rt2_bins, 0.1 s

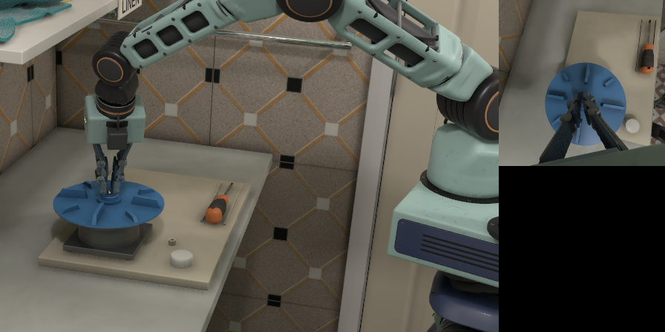R 624 163 136, 26 -27 -93, -72 -69 0, 8. Base. Camera -207 1276 752, 41 -83 -38, -88 -47 7

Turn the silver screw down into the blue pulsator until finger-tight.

0 128 128 128 129 128 124 222 128 128 128
